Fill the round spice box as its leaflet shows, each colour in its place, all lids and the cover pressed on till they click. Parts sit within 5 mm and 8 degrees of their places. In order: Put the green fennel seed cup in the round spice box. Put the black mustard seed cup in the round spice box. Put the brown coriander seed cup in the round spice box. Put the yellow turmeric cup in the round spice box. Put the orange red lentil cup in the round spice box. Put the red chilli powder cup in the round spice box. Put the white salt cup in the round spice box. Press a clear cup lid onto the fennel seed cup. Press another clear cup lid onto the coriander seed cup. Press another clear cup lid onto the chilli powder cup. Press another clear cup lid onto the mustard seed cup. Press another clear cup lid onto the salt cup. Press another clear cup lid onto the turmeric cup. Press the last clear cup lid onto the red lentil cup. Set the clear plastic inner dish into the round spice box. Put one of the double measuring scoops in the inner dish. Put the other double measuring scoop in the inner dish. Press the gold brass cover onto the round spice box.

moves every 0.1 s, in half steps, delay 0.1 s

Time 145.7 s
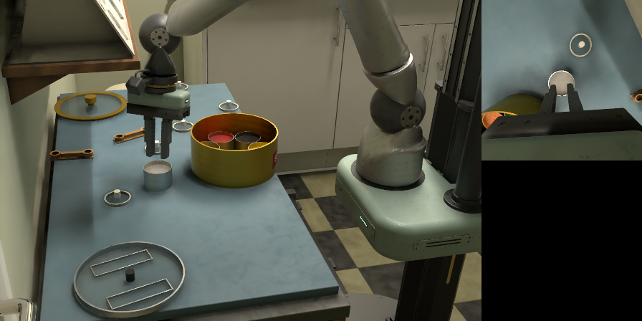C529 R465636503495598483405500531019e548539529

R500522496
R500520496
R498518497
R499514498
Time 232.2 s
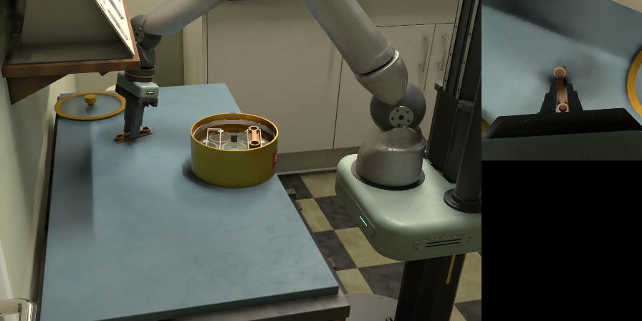C529 R444648555483598488441500580009e532548547

hold
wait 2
R512480497500498500500
R525460492500494500500
R541448483500484500500
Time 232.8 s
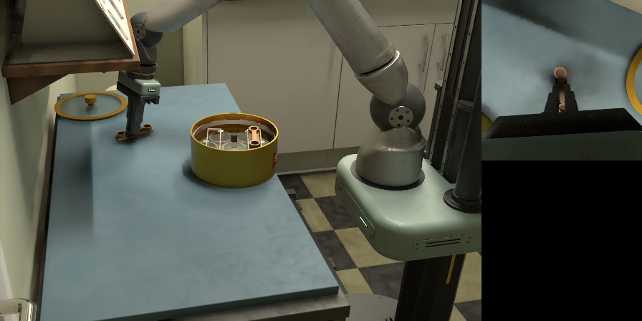C529 R447644554483598487439500579009e536545547

R550446475500474500500
R556450469500468500500
R554458465499464498500
R552466462499464498500
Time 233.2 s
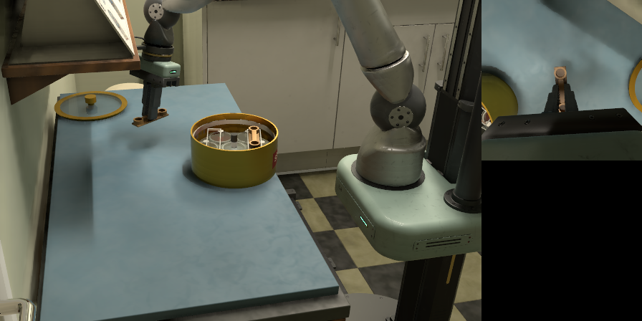C529 R459633547486598484422500563009e548538546

R551468460500464500500
R552470458500462500500
R553474457499462498500
R553478457499464498500
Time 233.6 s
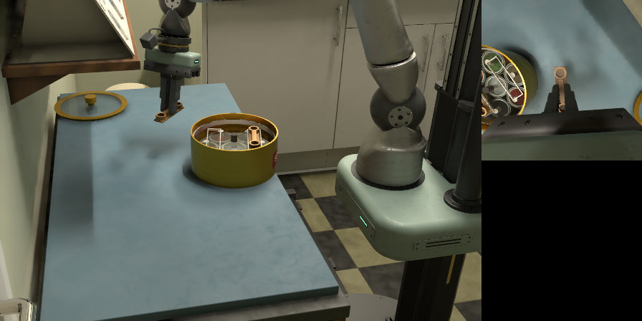C529 R472626537492598480406500535009e559534544

R554480454500464500500
R553482452500464500500
R556488453501466497500
R555498456501472497500
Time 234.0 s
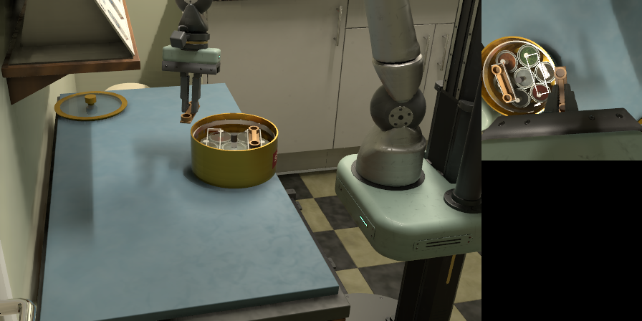C529 R483623527498598479401500511009e568531542

R552504458500480500500
R539508472500488500500
R524512486
R510508494
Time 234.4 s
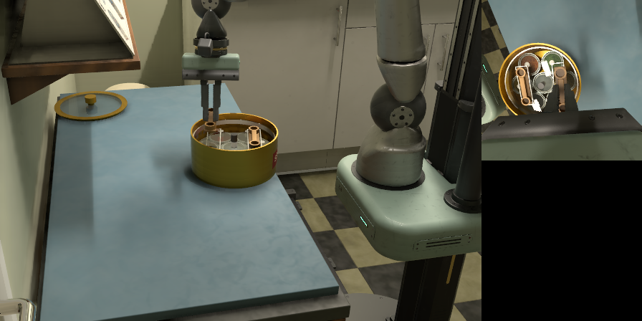C529 R492624521500598479400500501009e574530540

hold
R500500500
hold
R500502500
R500514500
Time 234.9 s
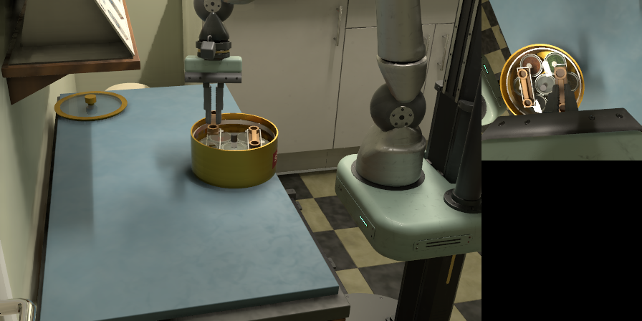C529 R492625521500598479400500501009e574529540

R499526498
R499530498
R502528499
R500522500
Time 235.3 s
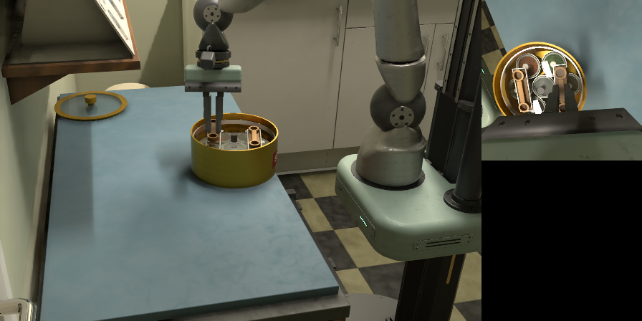C529 R492631520500598479400500501009e571530540

R500514500
R500508500
R500504500500500500514
R500502500500500500510
